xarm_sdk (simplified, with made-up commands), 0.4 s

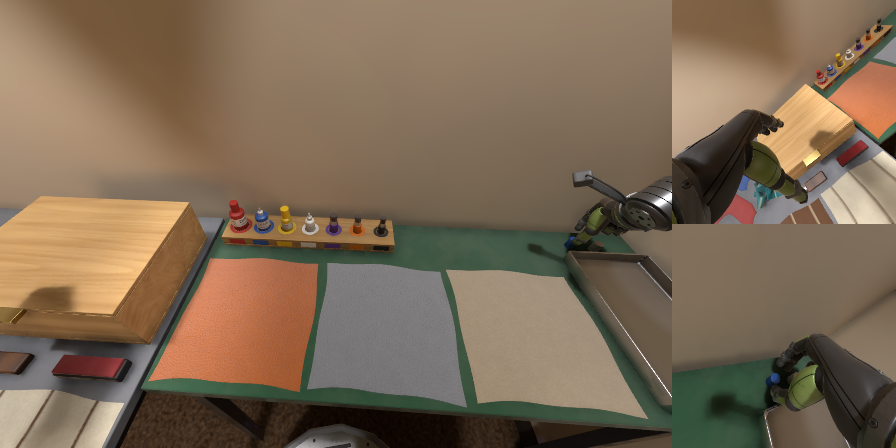R 435 -618 48, 12 -2 -99, 61 -79 9, 30, tips 15 24 124, 23 69 125, 6 69 125, -10 41 66, -21 39 59. L 317 449 313, -1 0 -100, -94 34 1, 96, tips 15 12 123, 21 -106 124, 4 -106 125, -13 -107 122, -28 -104 102. Base. Head -8 45. Camera 100 -12 494, 70 -10 -71, -14 -99 0
right.set_servo_cartesian([435.0, -618.4, 47.8, 174.9, -5.0, 38.0])
right.set_gripper_position(268)
right.move_thumb(14.9, 24.1, 124.2)
right.move_index(23.2, 69.4, 125.5)
right.move_middle(6.4, 69.3, 125.4)
right.move_ring(-9.6, 40.5, 65.6)
right.move_little(-21.0, 38.7, 59.4)
left.set_servo_cartesian([317.5, 449.4, 313.2, 179.6, -0.1, -109.9])
left.set_gripper_position(850)
left.move_thumb(15.1, 12.0, 123.1)
left.move_index(21.1, -105.7, 124.2)
left.move_middle(4.0, -106.2, 125.3)
left.move_ring(-12.5, -106.9, 121.5)
left.move_little(-28.1, -104.4, 102.2)
base.move(0.0, 0.0, 0.0)
head.move(-8.0, 44.9)

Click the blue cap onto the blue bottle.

right.set_servo_cartesian([436.9, -617.9, 48.2, 175.0, -5.0, 38.0])
right.set_gripper_position(270)
right.move_thumb(14.9, 23.7, 124.2)
right.move_index(23.2, 69.3, 125.5)
right.move_middle(5.8, 69.3, 125.4)
right.move_ring(-9.7, 40.6, 65.7)
right.move_little(-20.8, 38.6, 59.3)
left.set_servo_cartesian([317.4, 449.4, 313.2, 179.6, -0.1, -109.9])
base.move(-0.1, 0.0, 0.0)
